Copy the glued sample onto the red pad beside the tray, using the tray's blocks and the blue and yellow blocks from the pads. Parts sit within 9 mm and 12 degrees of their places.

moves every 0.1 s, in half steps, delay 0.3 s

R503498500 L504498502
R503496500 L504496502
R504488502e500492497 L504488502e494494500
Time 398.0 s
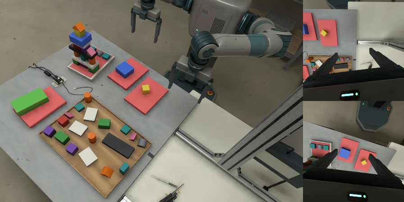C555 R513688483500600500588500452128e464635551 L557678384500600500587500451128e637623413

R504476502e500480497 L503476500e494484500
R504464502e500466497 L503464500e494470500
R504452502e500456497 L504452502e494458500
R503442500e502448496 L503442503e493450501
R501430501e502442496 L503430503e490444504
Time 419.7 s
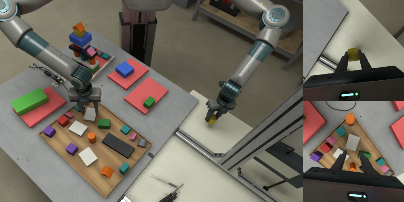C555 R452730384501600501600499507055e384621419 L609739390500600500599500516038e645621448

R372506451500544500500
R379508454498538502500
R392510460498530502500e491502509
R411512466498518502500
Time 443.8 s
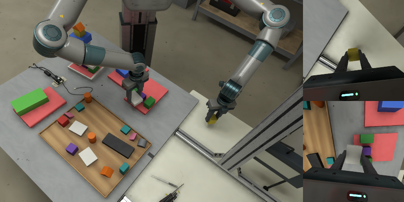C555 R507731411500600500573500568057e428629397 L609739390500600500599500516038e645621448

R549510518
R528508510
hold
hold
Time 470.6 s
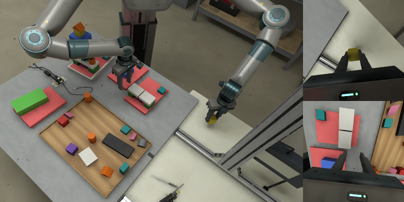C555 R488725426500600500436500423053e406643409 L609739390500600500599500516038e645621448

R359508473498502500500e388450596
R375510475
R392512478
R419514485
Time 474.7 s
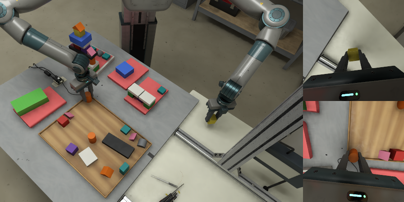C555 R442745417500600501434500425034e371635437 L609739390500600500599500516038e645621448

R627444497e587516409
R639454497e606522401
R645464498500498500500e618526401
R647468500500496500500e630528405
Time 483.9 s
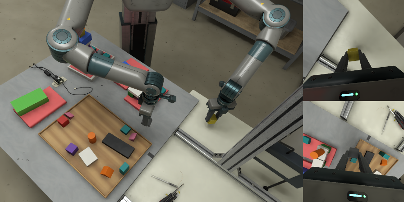C555 R521713372501600499467500406038e440632395 L609739390500600500599500516038e645621448

R524492646502516500500
R524496646502516500500
R524500646502516500500
R524504646502516500500
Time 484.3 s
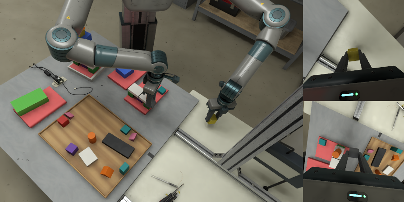C555 R525709394501600499459500409038e440630395 L609740390500600500599500516038e645621448

R524514644502516500500
R523528640502514500500
R520548632502514500500e567562517
R519568621500514500500
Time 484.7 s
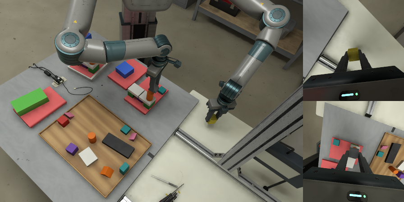C555 R528709414501600500451500413038e446634395 L609739390500600500599500516038e645621448

R514586601500514500500
R511598577500514500500
R505600552
R502592532500506500500
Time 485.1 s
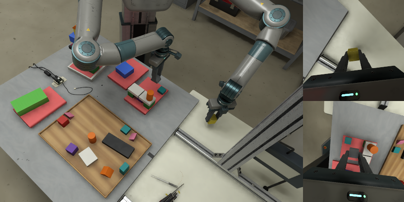C555 R532717438500600500443500418038e456644398 L609739390500600500599500516038e645621448

R500574518500504498500
R499556510
R499532504
R498516502
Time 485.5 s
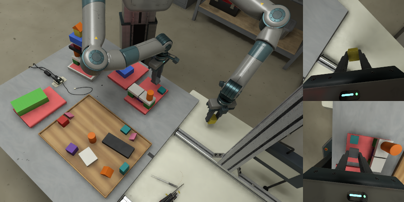C555 R534733446500600500439500421038e461657403 L609739390500600500599500516038e645621448

R498504500500500500500
hold
hold
hold
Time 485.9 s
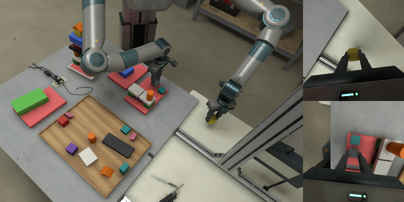C555 R534739447501600500438500421038e461662406 L609739390500600500599500516038e645621448

R498514502
R499528504e501510506
R497534505
R498528502
R498518502
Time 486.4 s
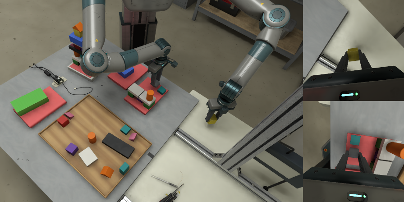C555 R534739447500600500438500421038e461662406 L609739390500600500599500516038e645621448

R498510502
hold
R498502500500500500515
R498500500
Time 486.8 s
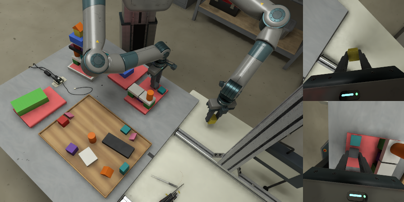C555 R534744447500600500438500421038e461664407 L609739390500600500599500516038e645621448

hold
hold
R498496502
R498480502
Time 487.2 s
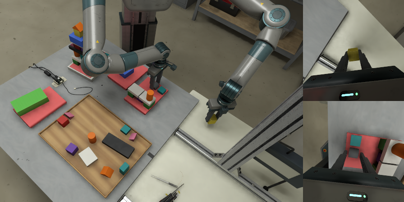C555 R534745447500600500439500421053e461664407 L609739390500600500599500516038e645621448

R496462501
R493436495
R486420488
R467412464
R443416439e433424465
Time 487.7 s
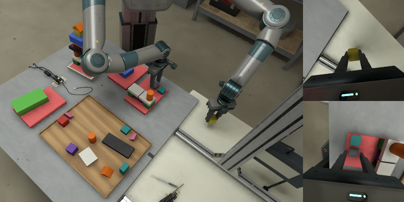C555 R534742447500600500438500421053e461663407 L609739390500600500599500516038e645621448

R422434416500498500500
R408452402
R403472394500496500500
R400482389
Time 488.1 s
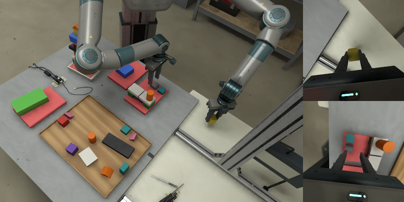C555 R530730443500600500438500421053e456655402 L609740390500600500599500516038e645621448

R400492389500496502500
R400498387e383448514
R400502389500496500500
R400502387498496500500
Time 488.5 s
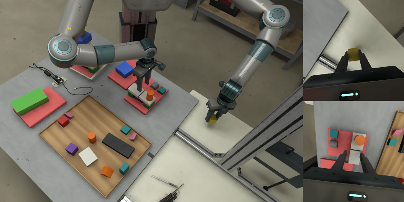C555 R513724424501600500440500420053e435644400 L609739390500600500599500516038e645621448

R398502387498496500500
R398502387
R400502389500496500500
R400502389
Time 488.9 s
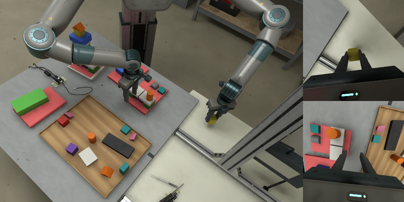C555 R497724405500600500442500419053e417637403 L609739390500600500599500516038e645621448

R400502389498496500500e452476521
R400504389e460476518
R402506390498496500500e472486514
R407508394e479490511
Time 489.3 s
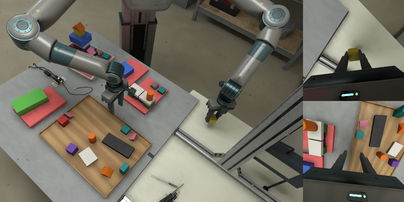C555 R481725387500600501444501417053e404632407 L609739390500600500599500516038e645621448

R417510406
R429512421
R447514441
R462516459
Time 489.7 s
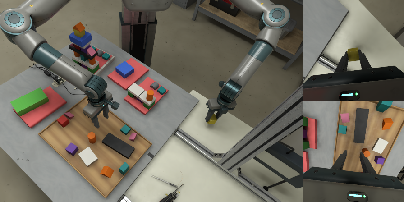C555 R466726369500600501445501416053e398629410 L609739390500600499599500516038e645621448

R479512477
hold
hold
hold
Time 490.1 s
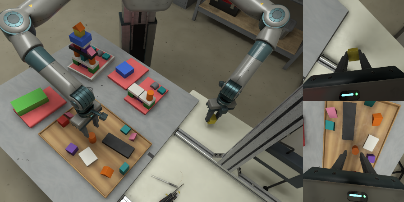C555 R457729359500600501445501416053e397630411 L609739390500600500599500516038e645621448

hold
hold
hold
R503498504
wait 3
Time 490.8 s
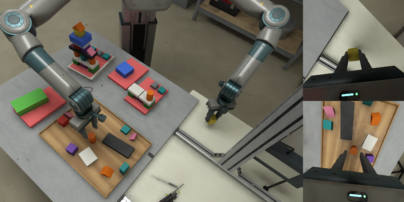C555 R456730358500600500445500416053e397630411 L609739390500600500599500516038e645621448

hold
R502512502500498500496
R502528502
R503550504
R501562504
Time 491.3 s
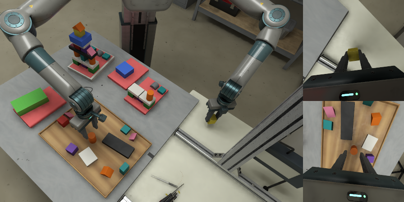C555 R457730358500600500445500416053e397630411 L609739390500600500599500516038e645621448

R500566502
R500562502
R500548502
R498536502498500500500
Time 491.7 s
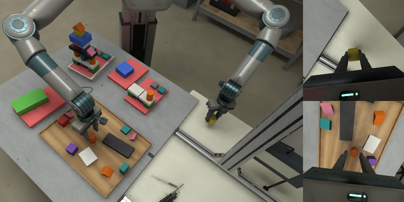C555 R457738358500600501446500416049e399634411 L609739390500600500599500516038e645621448

hold
hold
R500502502
R500500502500500500460
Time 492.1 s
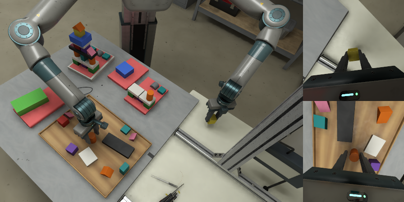C555 R457746358500600500446500416049e402639411 L609739390500600500599500516038e645621448

R500498502500500500460
R500498502500500500465
hold
hold
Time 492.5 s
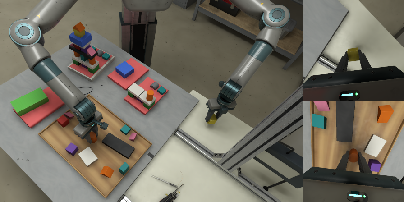C555 R457747358500600500446500416034e402639411 L609739390500600500599500516038e645621448

hold
R500494502
R501480504
R503462506
R513444520
R526434541
R544434569500502500500
R559440595e490472499
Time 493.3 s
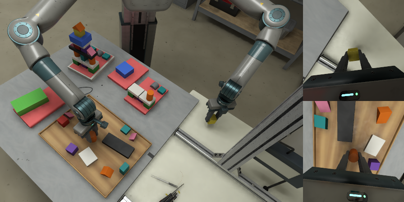C555 R457744358500600500446500416034e401638411 L609739390500600500599500516038e645621448

R570448612500504500500
R577456621502504500500
R580464626502506500500
R582468626
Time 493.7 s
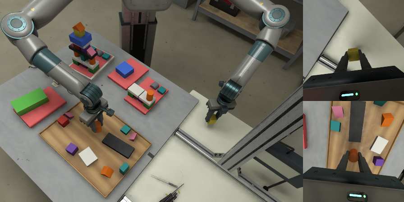C555 R464734369500600499445499416034e397634412 L609739390500600500599500516038e645621448

R582470628502506500500
R582470628
R582472628502506500500e559516472
R580474628
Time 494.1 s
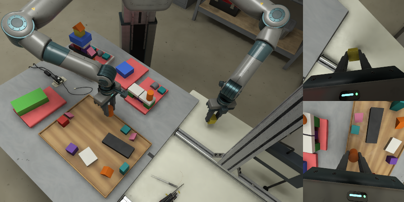C555 R477728389500600499443499418034e398632411 L609739390500600500599500516038e645621448

R580478624502504500500
R577480621502504500500
R569484608
R559490595500504500500
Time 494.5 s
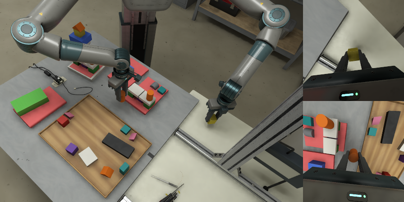C555 R490724409500600499440499420034e406635407 L609739390500600500599500516038e645621448

R544500573500502500500
R532506554e549524491
R517508532e529512494
hold
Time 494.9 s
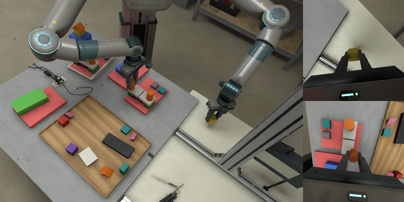C555 R501721426500600500439500421034e419641403 L609739390500600500599500516038e645621448

hold
hold
hold
hold
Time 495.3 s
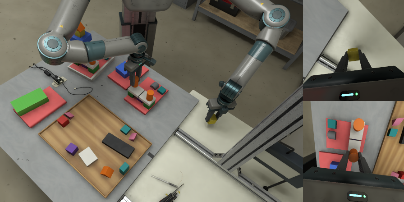C555 R504723431500600500439500421034e426644402 L609739390500600500599500516038e645621448

hold
hold
R498498500
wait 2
R496516503
R496532503
R496538503
R496530503
R498516500
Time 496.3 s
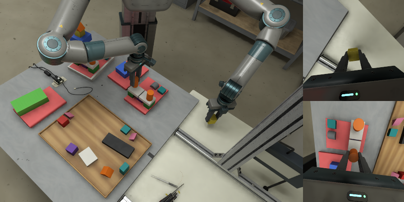C555 R504724431500600500439500421034e426644402 L609739390500600500599500516038e645621448

R498510502
hold
R498502502500502500516
R498500502
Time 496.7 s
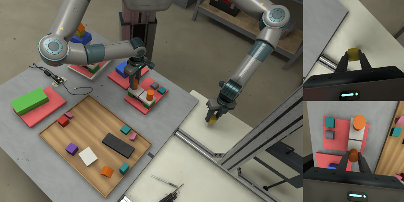C555 R504728431500600500439500421034e425647403 L609739390500600500599500516038e645621448

hold
R500498502
R500496502
R500482502
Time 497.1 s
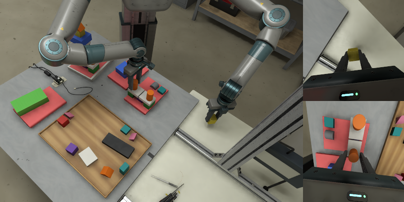C555 R504729431500600500438500422050e425648403 L609739390500600500599500516038e645621448

R498466502
R498442502
R498426498e500450484
R497414480
R493416452
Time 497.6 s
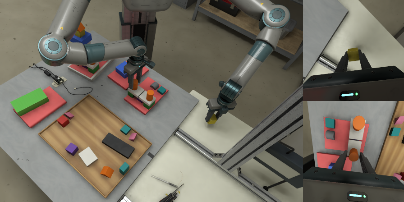C555 R504727431500600500438500422050e425647403 L609739390500600500599500516038e645621448

R487440419500498500500
R483470391500498500505
R481500373
R480516366500498500500e469478506
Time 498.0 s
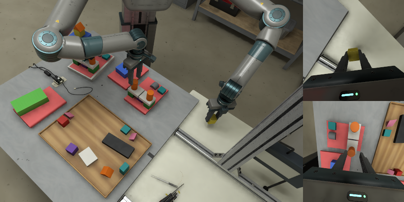C555 R503713427500600500438500422050e424638401 L609739390500600500599500516038e645621448

R479528364e478488505
R480534368e486496504
R480546371498498500500e498508502
R481556377e508518501
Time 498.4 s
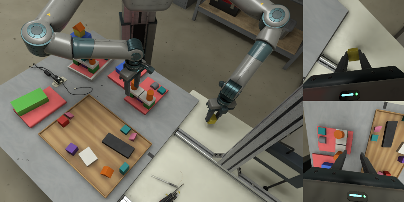C555 R501712410500600500439500421055e418632401 L609739390500600500599500516038e645621448

R483570391e518528500
R485580407498498498500e526534498
R491584433e526540500
R494580454
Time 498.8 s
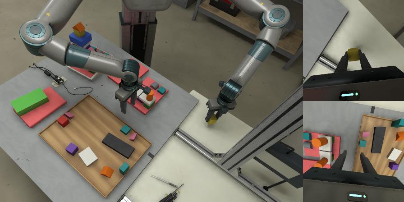C555 R498721386500600501440500420055e416632402 L609739390500600499599500516038e645621448

R497568476
R497554490
R500532498
hold
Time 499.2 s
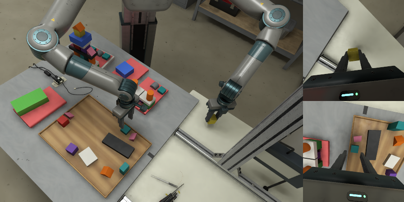C555 R496734374500600501440501420055e420637402 L609739390500600500599500516038e645621448

hold
hold
hold
hold
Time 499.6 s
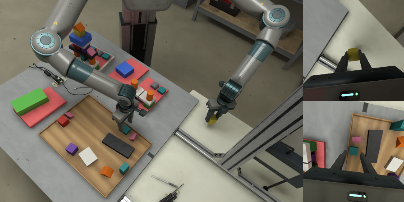C555 R496739373500600500440500420055e421641402 L609739390500600500599500516038e645621448

R500512502
R500526502500500502500
R500538502
R500542502
R498536502
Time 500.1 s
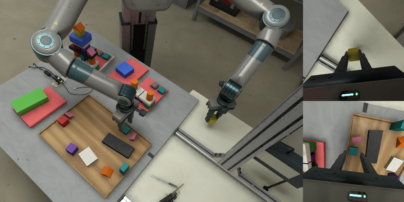C555 R496740373500600500440500420055e421642402 L609739390500600500599500516038e645621448

R498528502
hold
R500508502
hold
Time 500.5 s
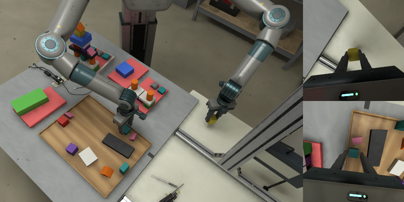C555 R496747373499600500440500420055e424645403 L609739390500600500599500516038e645621448

R500500502500500500460
R498498502500500500460
R498498502500500500460
R498498502500500500490
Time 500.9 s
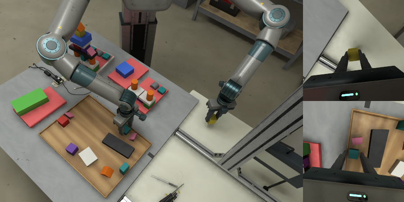C555 R496748373499600500440500420055e424647403 L609739390500600500599500516038e645621448

R500498502500500500490
R500498502500500500490
R500494502
R498480502
R498462502
R498438502
R501418504
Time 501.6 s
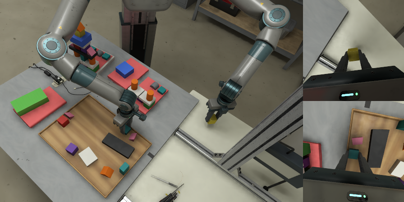C555 R496748374499600501440500420038e424647403 L609739390500600500599500516038e645621448

R501394508
R504380518
R508368531500500500500e482432488
R514368546e488430487
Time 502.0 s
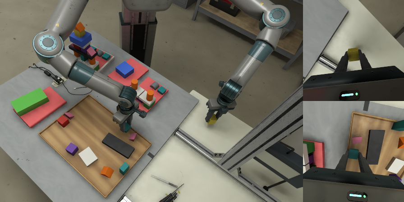C555 R496741374500600500440500420038e422643402 L609739390500600500599500516038e645621448

R519376568
R526390587
R533414607502502502500
R539436622
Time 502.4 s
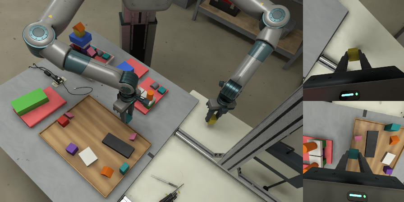C555 R497723376500600500440500420038e418632401 L609739390500600500599500516038e645621448

R543462633
R545482639
R546498641e563522485
R546508641e569528485
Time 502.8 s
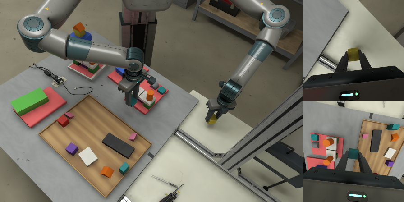C555 R502705392500600499440499420038e419625399 L609739390500600500599500516038e645621448

R544516641e581534487
R543522639502502500500
R543532637
R540544632
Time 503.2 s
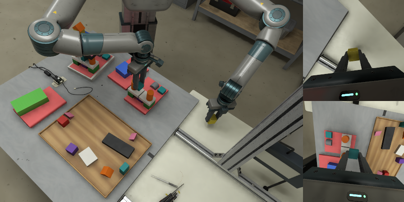C555 R510704414499600500440499420038e428628397 L609739390500600500599500516038e645621448

R537564624
R535580610
R529598593e569594531
R522606572500502498500e545590534
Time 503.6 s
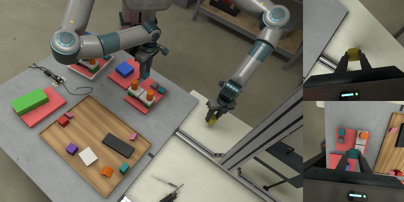C555 R517709436499600500439500421038e443636396 L609739390500600500599500516038e645621448

R513604549e523576533
R506594531
R502576518
R499556508
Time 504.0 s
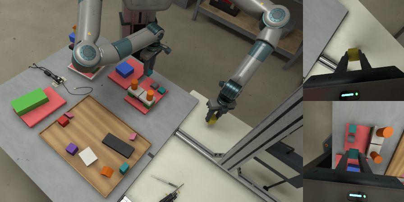C555 R522723452499600500439500421038e456651401 L609740390500600499599500516038e645621448

R499534504
hold
hold
hold
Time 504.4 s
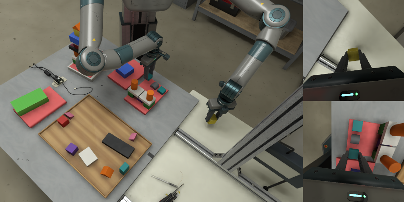C555 R523737456499600500438500421038e457661405 L609739390500600500599500516038e645621448

hold
R498514500
R498530500498498500500
R498536500
R498528500
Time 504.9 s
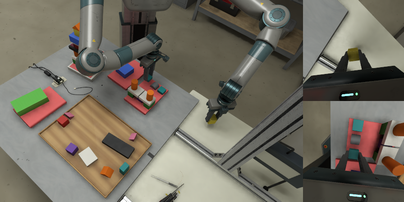C555 R523739456500600500438500421038e456662406 L609739390500600500599500516038e645621448

R498516500
R498510500
hold
R498502502500500498515
